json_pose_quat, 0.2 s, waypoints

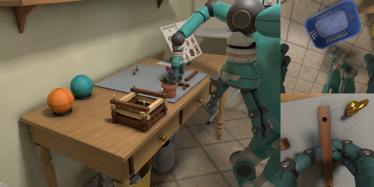R 389 -361 30, -1 0 -100, 57 82 0, 14, tips 0 -17 146, 12 14 148, -12 15 148. L 310 424 219, 0 0 -100, 56 -83 1, 126, tips 0 75 145, 12 -74 147, -12 -74 147. Base. Camera 477 954 514, 9 -92 -39, -100 -7 -5
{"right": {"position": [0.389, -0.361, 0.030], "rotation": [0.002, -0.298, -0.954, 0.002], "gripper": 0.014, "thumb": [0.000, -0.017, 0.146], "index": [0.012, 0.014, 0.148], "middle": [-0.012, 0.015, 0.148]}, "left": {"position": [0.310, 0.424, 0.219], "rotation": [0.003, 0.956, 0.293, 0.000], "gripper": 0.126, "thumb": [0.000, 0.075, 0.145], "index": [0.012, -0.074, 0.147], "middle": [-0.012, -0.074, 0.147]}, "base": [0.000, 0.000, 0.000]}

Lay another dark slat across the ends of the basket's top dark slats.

{"right": {"position": [0.388, -0.362, 0.034], "rotation": [0.003, -0.294, -0.956, 0.002], "gripper": 0.000, "thumb": [0.000, 0.005, 0.135], "index": [0.012, -0.003, 0.140], "middle": [-0.012, -0.001, 0.140]}, "left": {"rotation": [0.000, 0.957, 0.289, -0.001]}, "base": [0.001, -0.001, 0.000]}
